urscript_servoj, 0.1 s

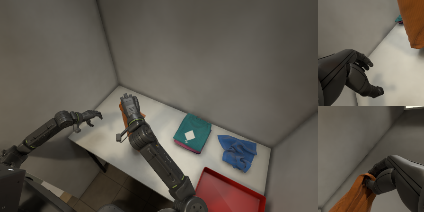R joints 69 38 -52 119 42 -35 38, 533 21 520, 52 63 -58, 37 44 82, 0, tips 15 38 102, 19 49 106, 4 48 106, -11 42 102, -23 44 92. L joints 8 50 -9 119 43 -62 15, 510 280 212, 20 -6 -98, -94 25 -21, 52, tips 12 -7 105, 18 -72 105, 3 -72 105, -11 -72 102, -23 -71 93. Torso joints 821. Base. Camera 203 -333 1069, 54 31 -78, 48 -88 -1
servoj([1.2004, 0.6614, -0.9117, 2.0741, 0.7308, -0.6133, 0.6599]) # right
rq_move(255) # right
set_thumb([0.015, 0.038, 0.102]) # right
set_index([0.019, 0.049, 0.106]) # right
set_middle([0.004, 0.048, 0.106]) # right
set_ring([-0.011, 0.042, 0.102]) # right
set_little([-0.023, 0.044, 0.092]) # right
servoj([0.1431, 0.8713, -0.1573, 2.0821, 0.7424, -1.0765, 0.2673]) # left
rq_move(91) # left
set_thumb([0.012, -0.007, 0.105]) # left
set_index([0.018, -0.072, 0.105]) # left
set_middle([0.003, -0.072, 0.105]) # left
set_ring([-0.011, -0.072, 0.102]) # left
set_little([-0.023, -0.071, 0.093]) # left
set_torso([0.821])
set_base([0.000, 0.000, 0.0000])

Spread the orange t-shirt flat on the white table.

servoj([1.1999, 0.6624, -0.9092, 2.0803, 0.7281, -0.6171, 0.6633]) # right
set_thumb([0.015, 0.051, 0.095]) # right
set_index([0.017, 0.036, 0.100]) # right
set_middle([0.004, 0.042, 0.102]) # right
servoj([0.1382, 0.8735, -0.1537, 2.0881, 0.7419, -1.0764, 0.2697]) # left
rq_move(90) # left
set_thumb([0.013, -0.007, 0.105]) # left
set_middle([0.003, -0.073, 0.105]) # left
set_little([-0.023, -0.074, 0.092]) # left
set_base([0.000, 0.000, 0.0001])
